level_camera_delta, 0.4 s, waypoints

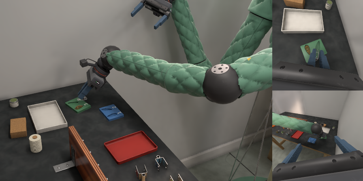R 61 480 1363, -59 42 -68, -80 -21 56, 110. L -188 750 1181, -58 81 -11, -18 0 98, 13. Camera 797, 3 52 85, 100 -5 0

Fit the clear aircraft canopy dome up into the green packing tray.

R500500500500500500500 L468509495500501500498
